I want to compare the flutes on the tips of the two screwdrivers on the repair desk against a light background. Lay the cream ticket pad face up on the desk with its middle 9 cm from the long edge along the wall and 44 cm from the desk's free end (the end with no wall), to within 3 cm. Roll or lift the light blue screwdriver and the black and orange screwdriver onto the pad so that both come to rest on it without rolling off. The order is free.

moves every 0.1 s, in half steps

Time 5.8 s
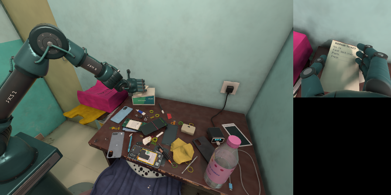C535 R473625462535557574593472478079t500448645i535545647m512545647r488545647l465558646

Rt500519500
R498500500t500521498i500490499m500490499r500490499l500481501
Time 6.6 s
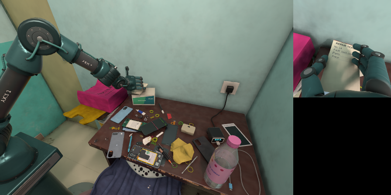C535 R471618459534557575594473477068t500450644i535536646m512536646r488536646l465558646

Rt500502500i500503501m500503501r500503501
Rt500502500i500502500m500502500r500502500l500488501
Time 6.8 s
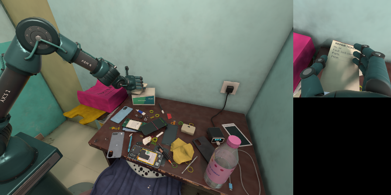C535 R471618459534557575594473477071t500449644i535538647m512538647r488538647l465557646

Ri500502500m500502500r500502500
R504498498t500503500l500490501
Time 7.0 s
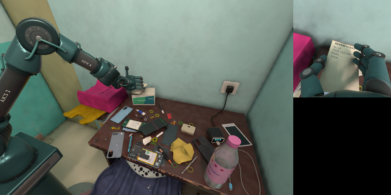C535 R471618459534557575594473477073t500447644i535539646m512539646r488539646l465556646

R521498489500504500500l500491501
R542498479500508500500t500503501
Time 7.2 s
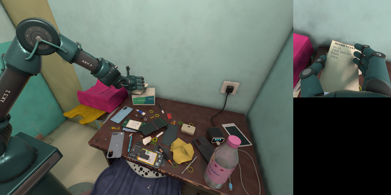C535 R473618458535557574593473476074t500447644i535539647m512539647r488539647l465556646

R563496468500512502500
R576494461500516502500i500501500m500501500r500501500
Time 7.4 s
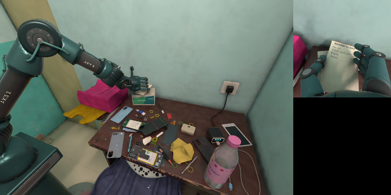C535 R482617454539557572592474471075t500446644i535540647m512540647r488540647l465555646

R585496456500518502500t500504500
R591496455502518500500
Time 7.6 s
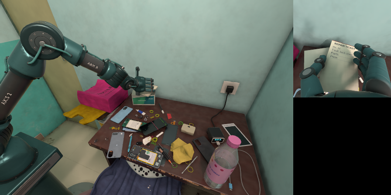C535 R489617450542558570591475466076t500446644i535540647m512540647r488540647l465555646

R593500455502518500500
R594506457500518502500
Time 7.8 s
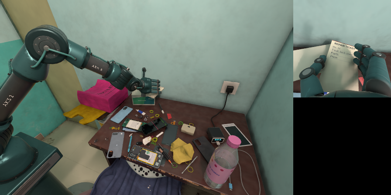C535 R502617444548557567588476459076t500446644i535540647m512540647r488540647l465555646

R596512460500518502500
R594522463502516500500
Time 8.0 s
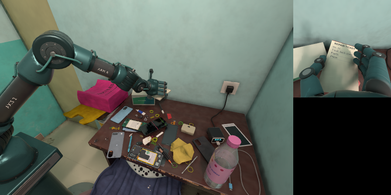C535 R510618441550558564586476454076t500446644i535540647m512540647r488540647l465555646

R591534467502514500500
R589542471500514500500
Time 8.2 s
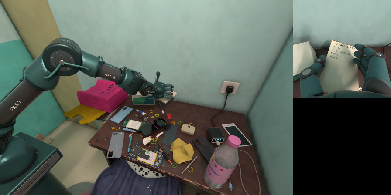C535 R523623436554557562583477449076t500446644i535540647m512540647r488540647l465555646

R586550476500512500500
R580554480502512500500
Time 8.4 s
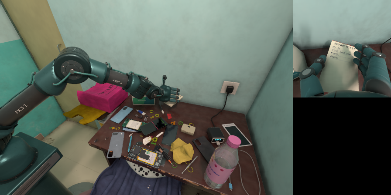C535 R532628434556558559581477445076t500446644i535540647m512540647r488540647l465555646

R573554483502510500500
R563550488500508500500
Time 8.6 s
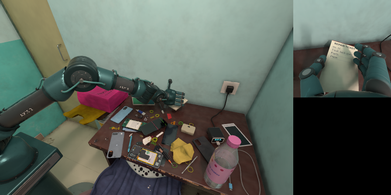C535 R538633433558558558579478443076t500446644i535540647m512540647r488540647l465555646

R551546488500506500500
R537546492
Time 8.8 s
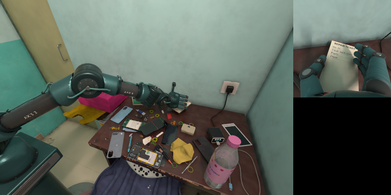C535 R544638431559558557578478441076t500446644i535540647m512540647r488540647l465555646

R526542495500504498500
R514538498
